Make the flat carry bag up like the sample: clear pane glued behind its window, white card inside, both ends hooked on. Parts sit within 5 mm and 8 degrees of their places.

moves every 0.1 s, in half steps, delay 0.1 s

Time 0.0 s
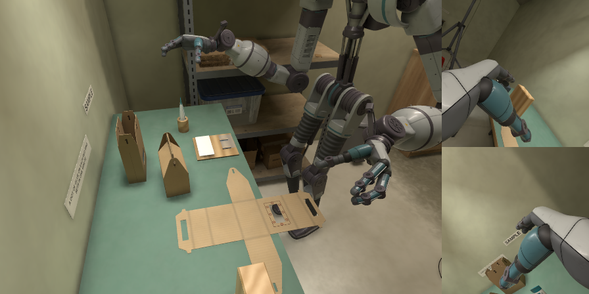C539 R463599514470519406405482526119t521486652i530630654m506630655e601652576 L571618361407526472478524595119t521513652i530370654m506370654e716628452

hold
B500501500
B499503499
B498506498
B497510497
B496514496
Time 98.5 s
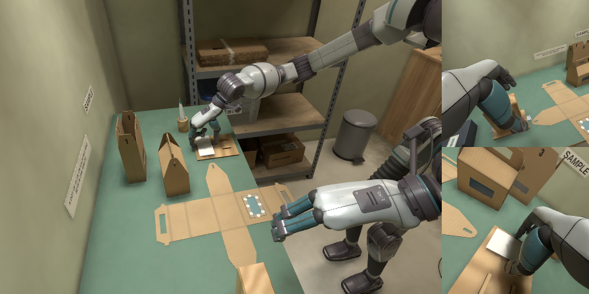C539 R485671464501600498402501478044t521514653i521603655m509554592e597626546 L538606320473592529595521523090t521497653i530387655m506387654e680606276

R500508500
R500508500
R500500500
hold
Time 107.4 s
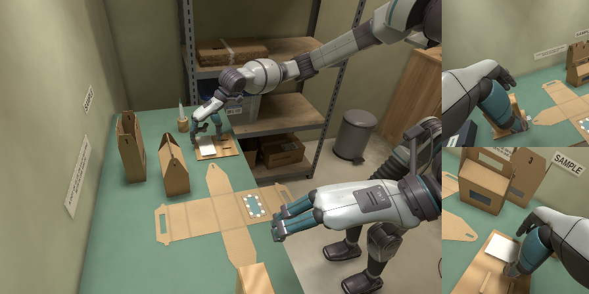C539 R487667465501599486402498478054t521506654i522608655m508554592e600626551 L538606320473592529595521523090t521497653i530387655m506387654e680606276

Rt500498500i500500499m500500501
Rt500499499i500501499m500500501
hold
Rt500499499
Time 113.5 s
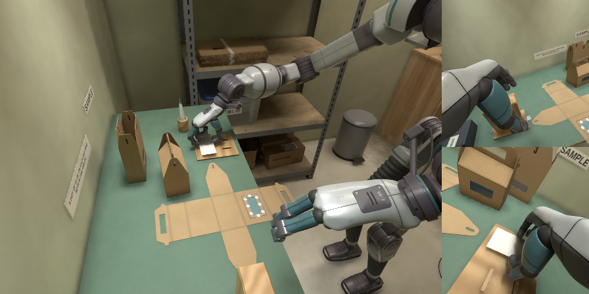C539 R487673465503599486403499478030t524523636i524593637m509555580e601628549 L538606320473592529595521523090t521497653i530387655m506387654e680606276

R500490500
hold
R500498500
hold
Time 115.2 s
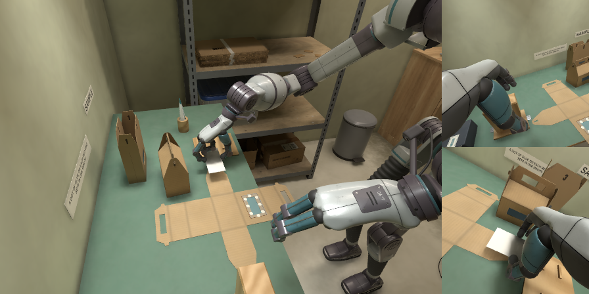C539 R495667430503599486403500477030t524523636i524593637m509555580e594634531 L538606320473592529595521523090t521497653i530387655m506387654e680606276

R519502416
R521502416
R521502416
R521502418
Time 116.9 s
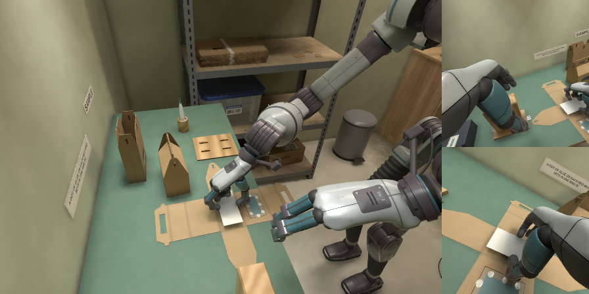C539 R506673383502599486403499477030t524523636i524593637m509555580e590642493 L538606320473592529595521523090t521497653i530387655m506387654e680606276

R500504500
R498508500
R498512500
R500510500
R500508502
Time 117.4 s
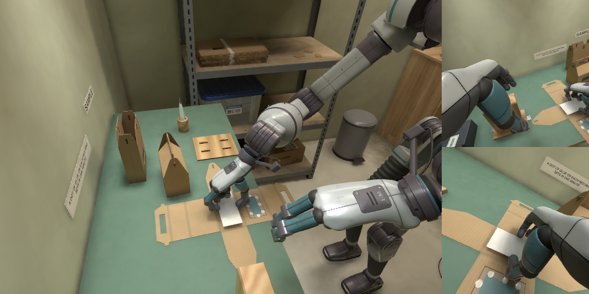C539 R506674382502599486403499477030t524523636i524593637m509555580e590643493 L538606320473592529595521523090t521497653i530387655m506387654e680606276

R500508502
R500508500
R500508500
R500508500
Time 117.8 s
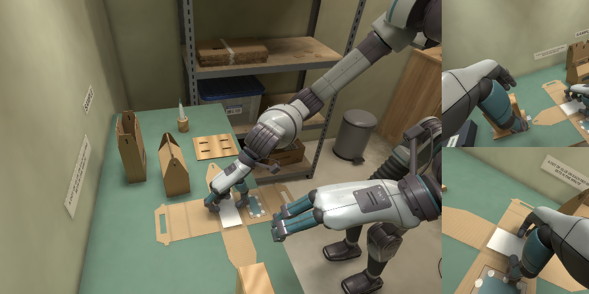C539 R506676383502599486403499477030t524523636i524593637m509555580e591643493 L538606320473592529595521523090t521497653i530387655m506387654e680606276

R500510500
R502508500
R500500500
hold
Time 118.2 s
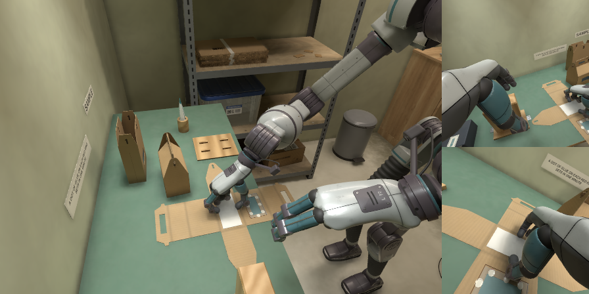C539 R506677383502599486403499477030t524524636i524593638m509555580e591643493 L538606320473592529595521523090t521497653i530387655m506387654e680606276

hold
hold
hold
hold
R500498500m500500501
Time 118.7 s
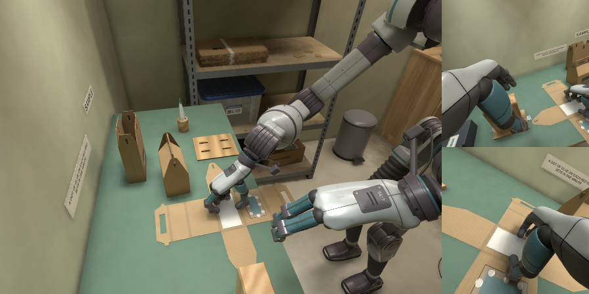C539 R506677383502599486403499477030t524523636i524593638m509555580e591643493 L538606320473592529595521523090t521497653i530387655m506387654e680606276

R500494500t499500501i500499501m500499506
R500490500t498496507i499501505m500500507
R500488500t499497503i499502502m500500508
R500490500t499494507i498506507m500500507
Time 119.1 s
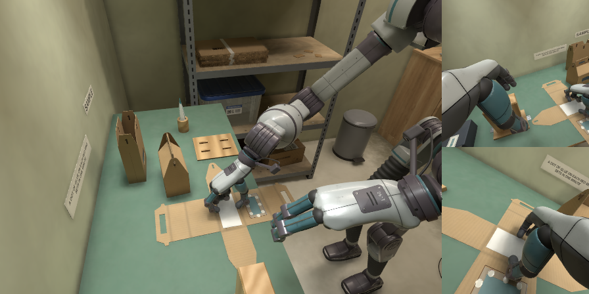C539 R506676383502599486403499477032t523521640i523594641m509555586e591643493 L538606320473592529595521523090t521497653i530387655m506387654e680606276

R500490500t498497504i499503502m500499506
R500486500t497496506i498505507
R500482500t498498505i499503505
R500478500t500498504
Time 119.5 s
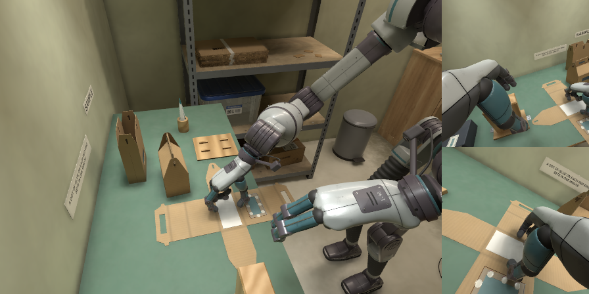C539 R506672383502599486403499477041t520516647i522601648m509554593e590642493 L538606320473592529595521523090t521497653i530387655m506387654e680606276

R499476506498498498500t502502498i501497496
R493484529488500495500t502504496i500498500
R486494553479500492500t502508496i501493500m500500498
R483504567473500491500t501502494i501499496m500501500e525510571
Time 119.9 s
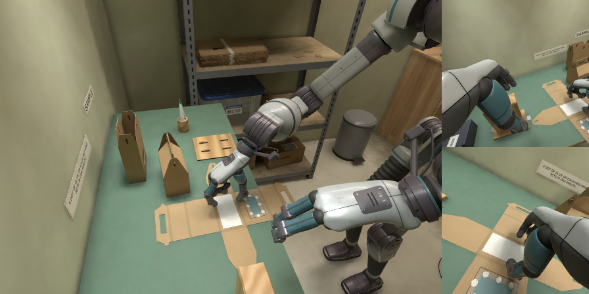C539 R505669386505598481403500476037t522519645i522599647m509554593e590642495 L538606319473592529595521523090t521497653i530387655m506387654e680606276

R482506571471500491500t501502492i502496490e528506573
R482510571471502491500i501500492m500500501e531506570
R483508567473502491500t501503493i501497492
R488510555477500492500t501504496i501496496
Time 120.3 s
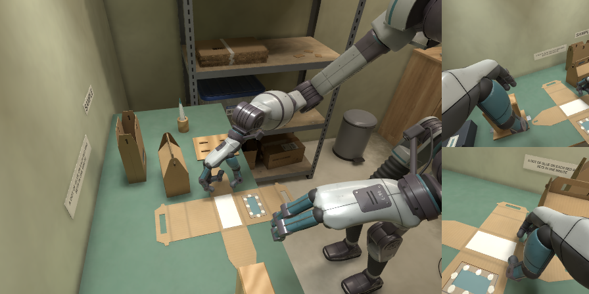C539 R502670400511592461403502477032t523522637i524595639m509555593e596644510 L538606320472592529595521523090t521497653i530387655m506387654e680606276

R490506539483500494500i501496497
R494504519t500502499i500496499
R497502506t500502499
R500500500
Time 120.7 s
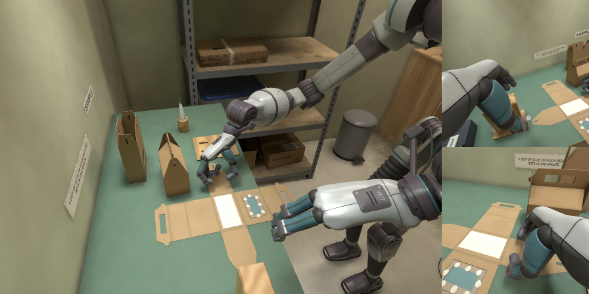C539 R500671407514587452403503476025t524526634i525589635m509554593e600644518 L538606320473592529595521523090t521497653i530387655m506387654e680606276

Ri500497499m500500499
Ri500501500m499500500
Ri500501500 Lt500502500i499498500m500507499
Lt500507500i496492500m500532488
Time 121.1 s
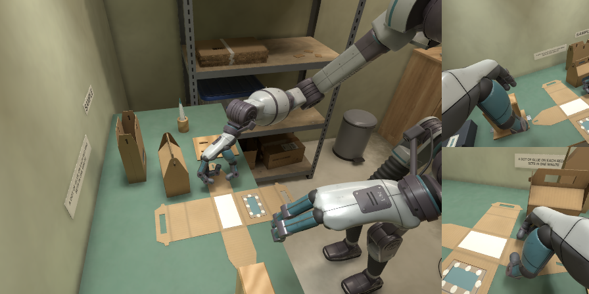C539 R500671407514587452403503476023t524528633i525588635m508554593e600644518 L538606320473592529595521523090t521497653i530387655m506387654e680606276

Lt500512500i494491500m501550467
Lt500513499i493491499m502547448
Rm501500500 Lt500510498i495491498m501528457
Lm500509477
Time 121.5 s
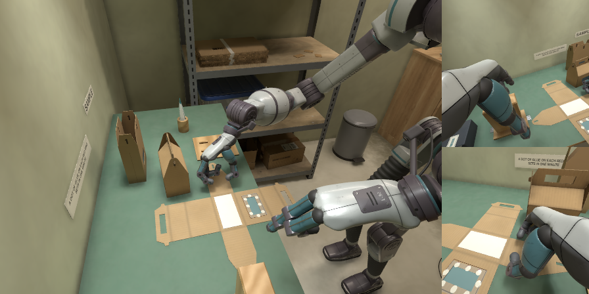C539 R500671407514587452403503476023t524528633i525589635m508554593e600644518 L538606320473592529595521523082t521510653i523376654m507441612e680606276

Lm501503489
Li500499500m501501493
hold
hold
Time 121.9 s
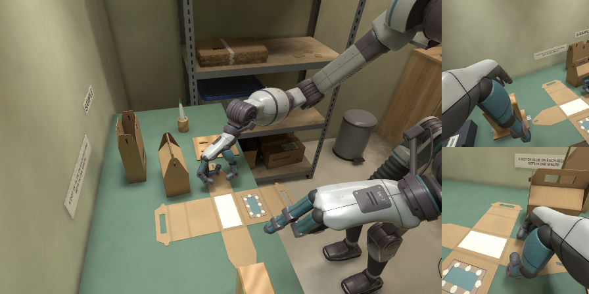C539 R500671407514587452403503476023t524528633i525589635m509554593e600644518 L538606320473592529595521523086t521514652i521370653m508446594e680606276

R500508500 L478510514498500498500t500498501i500501501
R500516500498500500500 L455522529496500496500t500496502i500502501
R498522500 L431532545495500493500i500503501
R498520500 L416536553495498493500i500505501
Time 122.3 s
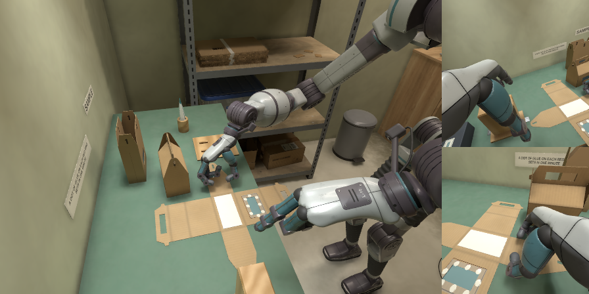C539 R501673407514587452403503476023t524528633i525589635m509554593e600644518 L532609324475593528596520522082t521512652i522373653m509446593e673608278

R500518500500502500500 L411540559495498491500t500497501i500504501
R502518502 L413540559493500491500t500494502i500508502m500500498
L415538557493500493500t501499500i500502500m500500499
R500502500 L414540555493498493500t500498500i500504500
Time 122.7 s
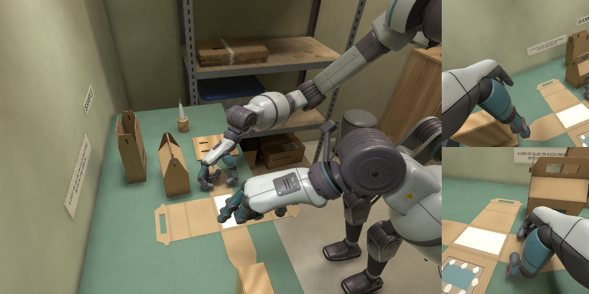C539 R500677407514587452403503477023t524528633i525589635m509554593e602646517 L513618336481595524597514522074t521507654i522380655m509446592e651616288

L413542557493498493500t500499499i500502499
L413542557493498493500t500496500i500503500
L411540557495498493500i500504500
L413540557495498493500t500495500i500505500
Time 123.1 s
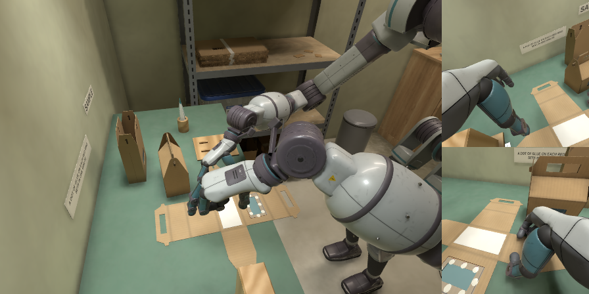C539 R500677407514587452403503477023t524528633i525589635m509554593e602646517 L495626348487597519597509522069t522504654i522383655m509446592e630619302

L414542555493498493500
L416544553493498493500t500496500i500504500
L420548550494500495500t500494500i500504500
L427554547496500498500i500504500
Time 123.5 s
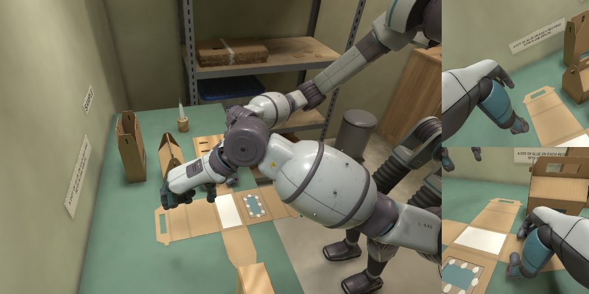C539 R500677407514587452403503477023t524528633i525589635m509554593e602646517 L477635360493599515597504522061t522499654i522389655m509446592e612618317

L438560538496498498500t500493500i500504500e456494556
L446566531t500492499i500505499e465496549
R500500500 L454570521t500491495i500508493
L462576518t501490489i500505496
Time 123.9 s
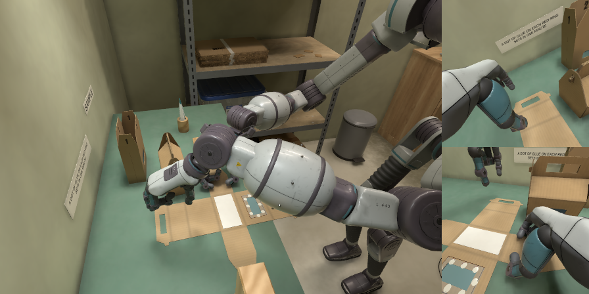C539 R500677407514587452403503477023t524528633i525589635m509554593e602646517 L463648368495599513597501523049t522490653i522395654m509446592e601616330

L464576516t502490485i501505492
L466572515t502493487i501504492
L473558511t501495490i501504492
L481544508i501504492
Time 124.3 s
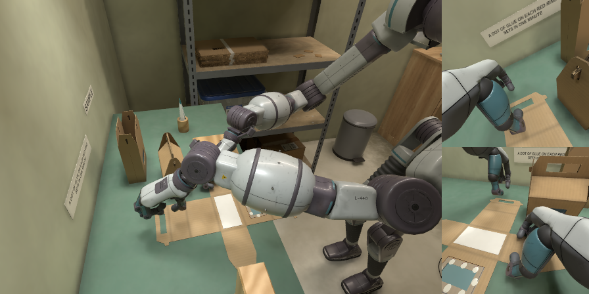C539 R500677407514587452403503477023t524528633i525589635m509554593e602646517 L456663372495599513597502523033t524478638i523403644m509446592e596617340

L492524501t500499499i501503496
Lt500495499i500505500m500500498
Lt500501500i500500498m500500501
Lt500500501i500501499m500500501
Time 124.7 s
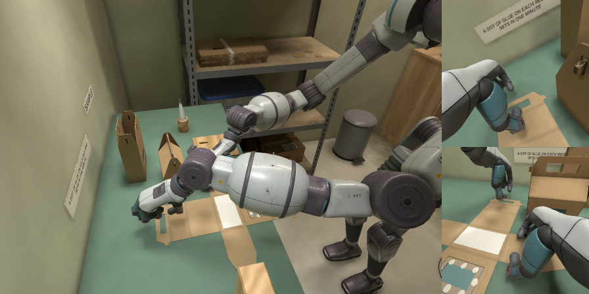C539 R500677407514586452403503477023t524528633i525589635m509554593e602646517 L454667373495599513597502523027t524474634i524408640m509446592e595617343

R500502500 L500502500t500497501i501505497m500500498
R500510500 Lt500501499i500499498m500499500
R500518500 Lt500499500i500500499
R500520500 Lt500497498i500502499m500500498
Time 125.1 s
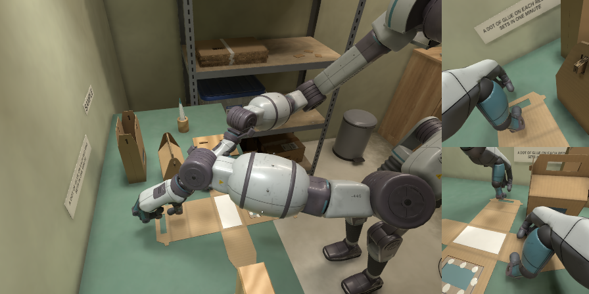C539 R500678407514586452403503477023t524528633i525588634m509554593e602646517 L454667373494599513597502523026t524474634i524409636m509446591e595617343

R502520500 Lt500502499i500499499m500500501
Ri499501502
Rt499500501
Rt499501500i499500501
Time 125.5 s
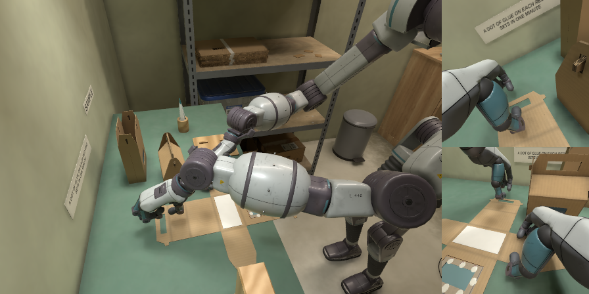C539 R500678407513586451403502477023t525528632i526588634m509554593e602646517 L454667373494599513597502523028t524476633i524408635m509446592e595617343

R502518500t500503500i500498501m500500497
Rt500505499i500497500m500499496
Rt500504500
Rm500500496 Lt500498500i500501500
Rt499501501m500500496 L496504502t500499500
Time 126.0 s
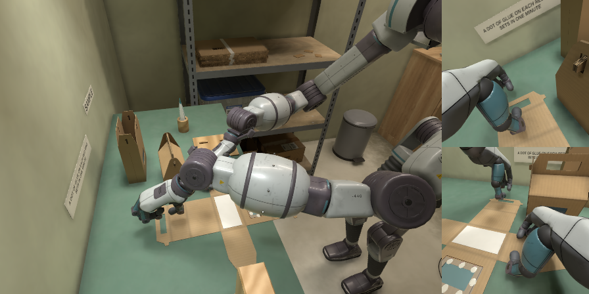C539 R500679407513586452403502477019t526530632i526587633m509553589e602646517 L454668373494599513597502523030t524476633i524408635m509445593e595617343

Rt499500501i499499502m500500496 L494508501498500500500t501495499i501505498m500500497
Rt499499501i499500502m500500497 L492510501t500498500i500502500m499500500
Rm500501499 L492508501t500495500i500505500m500500501
Rt499498501m500501501 L492510501i500504501
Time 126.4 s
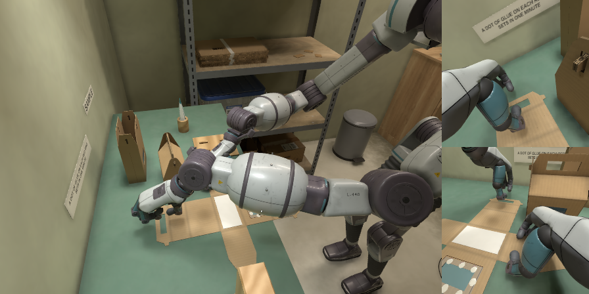C539 R500678407513586452403502477019t526531632i526586633m509554585e602646517 L453669373494599513597503523024t524473633i525411635m508445592e594617344

Ri499501502m500500503 L494510501i501505500
Rm500500503 L494510503t500498500i501505500
Ri499502502m500500503 L494510503t500496500i501505500
Rm500500503 L492512501t500493500i500505500
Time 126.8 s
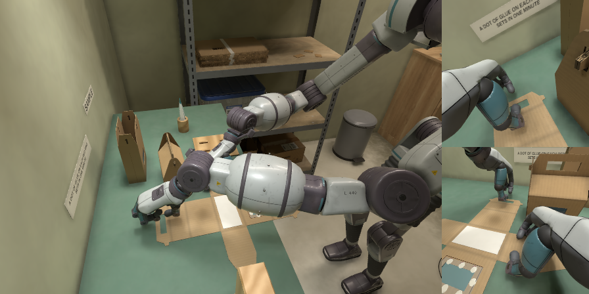C539 R500678407513586452403502477019t526530632i526586633m509554587e602646517 L452671373494599513597503523018t524469633i526417635m509445593e593617346

L494510501t500497500i500505500
Rm500500502 L496506502t500498500i500503500
Rt499498501 Lt500499500
Lt500498500
Lt500501500i500501500
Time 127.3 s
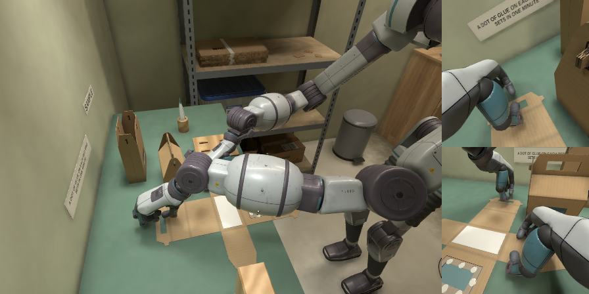C539 R500678407513586451403502477019t526530632i526586633m509554590e602646517 L451672374494599513597503523010t524464633i526422635m509445593e593616347

Rm500500501 Lt501498499i501504499m500500498
Lt500499500i500500501m499500500
R502518500 L498504500t500499500i500501500
L496504500t500499500i500498500m500500501
L496504500i500499500
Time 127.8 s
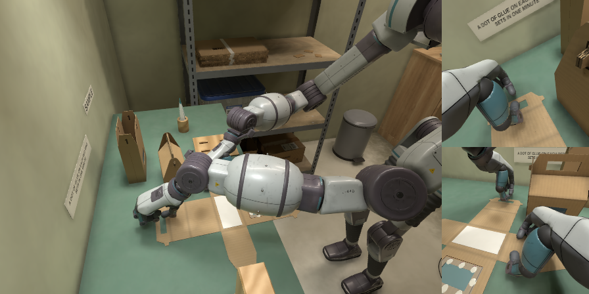C539 R500678407513586451403502477019t526530632i526586633m509554591e602646517 L451672374494599513597503523008t524463633i527423635m508445593e593616347

hold
hold
hold
L496506500500502498500
L496510498
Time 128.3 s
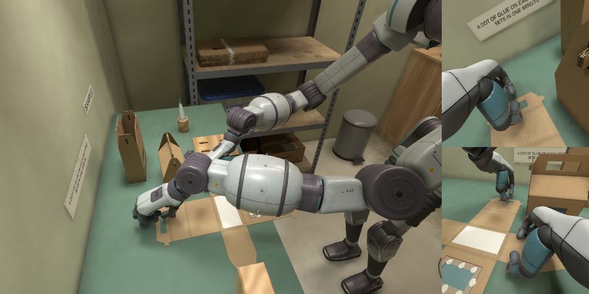C539 R500678407513586451403502477019t526530632i526586633m509554591e602646517 L451672374494599513597503523008t525462633i527423635m509445593e592616348

L496510500
L496512498
L496512500
L498512500
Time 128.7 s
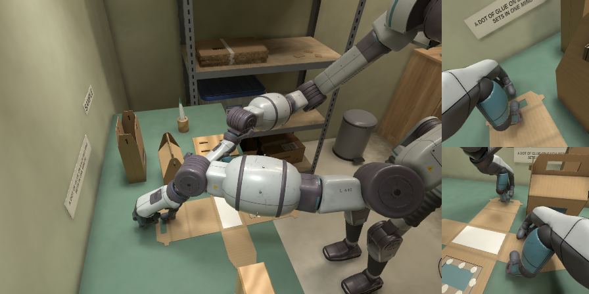C539 R500678407513586451403502477019t526530632i526586633m509554591e602646517 L451675373495599513598502522008t525462633i527423635m509445593e592616348

L498512500
L498512500
L498512500
L498512500
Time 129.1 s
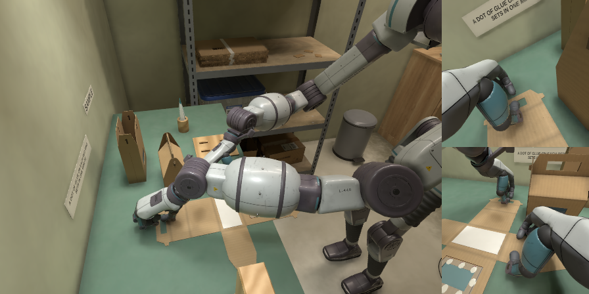C539 R500678407513586452403502477019t526530632i526586633m509554591e602646517 L451676373495599513598502522008t525462633i527423635m509445593e592616349

L498502500
Lt499500501
Lt499500501
hold
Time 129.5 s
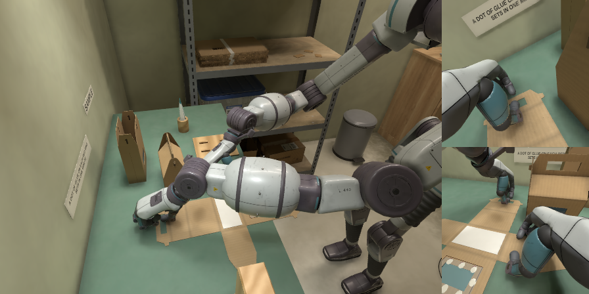C539 R500678407513586451403502477019t526530632i526586633m509554591e602646517 L451676373495599513598502522007t524461633i527423635m509445593e592616349

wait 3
R502520500
L500504500
hold
L498506500t500499500i500502500
Lt500496500i500505500
L498504500
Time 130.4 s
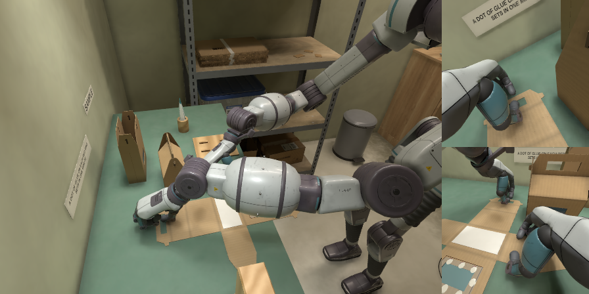C539 R500678407513586451403502477019t526530632i526586633m509554591e602646517 L451676373495599513598502522006t524461633i527423635m509445593e592616349

Lt500496500i500505500
Lt500497500i501505500
Lt500497500i500501500
Lt500497500i500500499
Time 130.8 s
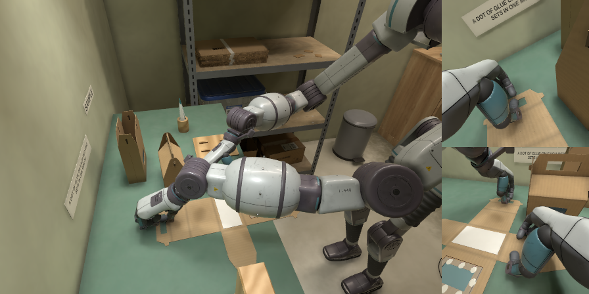C539 R500678407513586451403502477019t526530632i526586633m509554591e602646517 L451676373495599513598502522000t524456633i527428636m509445593e592616349

Lt500499499i500504498
Lt501493496i502511495m500500497
Lt502487492i503517491m500501496
L498504500t503484491i504518490
Lt503483490i504519489m500500496
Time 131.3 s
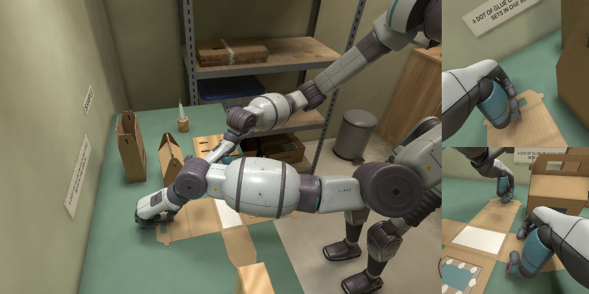C539 R500678407513586451403502477019t526530632i526586633m509554591e602646517 L451676373495599513598502522000t524456633i527428636m509446590e592616349

Lm500500496
Lm500500496
Lm500500496
hold
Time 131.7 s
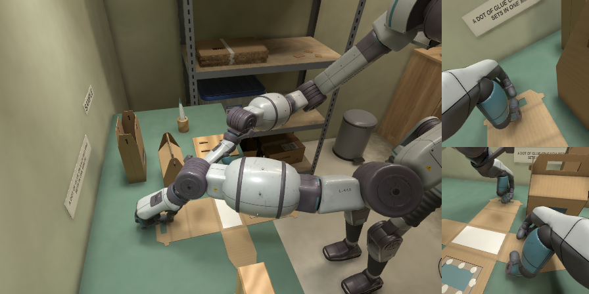C539 R500678407513586451403502477019t526530632i526586633m509554591e602646517 L451676373495599513597502522000t524456633i527429636m509446585e592616349

Lm500500496
hold
L500500502500500504500m500500497
L502492502499500508500
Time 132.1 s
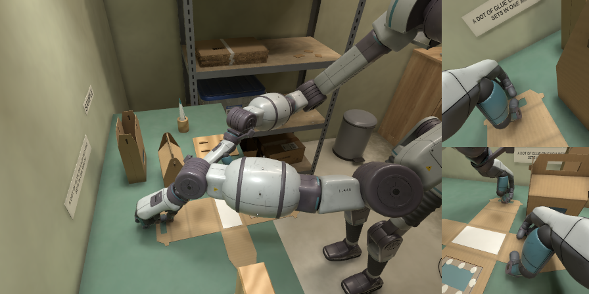C539 R500678407513586451403502477019t526530632i526586633m509554591e602646517 L451676373495599513597502522000t524456633i527429636m509446581e592616349

L502480504499500514500m500499498
L504468504496500520500
R504518498 L508460505495500526500
L512456505495500530500
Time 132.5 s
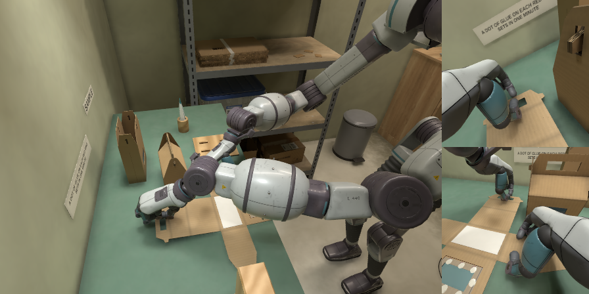C539 R500678407513586451403502477020t526530632i526585633m509554591e602646517 L451671373483598510596514522000t524456633i527428636m509445579e596620345

L517452506493500531500
L521448508493500531500
L525446509493500529500
L529446509493502527500
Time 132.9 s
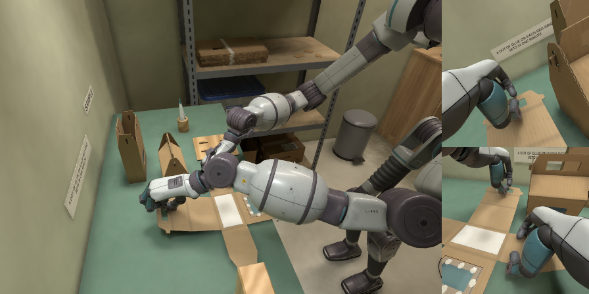C539 R500678407513586452403502477020t525530632i526585633m509554591e602646517 L454659374461592505590537521000t524456634i527429636m509445579e607629339

L535448510495502524500e545528477
L537450512498500516500e539520478
L539454512500500504500
L537460512501500492500
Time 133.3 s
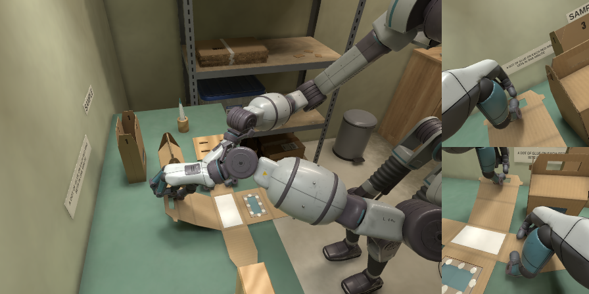C539 R500678407513586452403502477020t525530632i526585633m509554591e602646517 L461647375448585503584551520000t524456634i527429636m509445579e616634335

L535466510504500480500
L533472510507500471500t502482489i503517491m500499500
L533476510508500467500
L531482509508500465500
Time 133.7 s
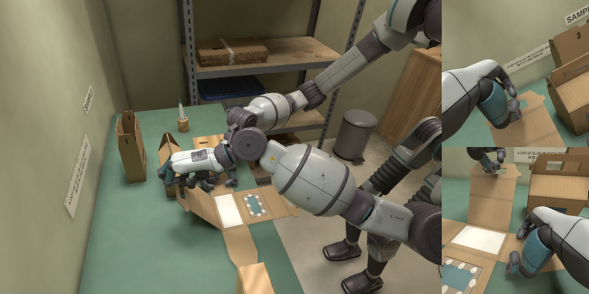C539 R500678407513586452403502477020t525530632i526585633m509554591e602646517 L469639377461592506590537522000t525457635i529431634m509444579e615632331

R502520500 L529488507508502465500t501480488i500514494
L527494507508502465500e470468495
L527496507505500468500t502479486i500512496
L527498509505500474500t502481488i501510498
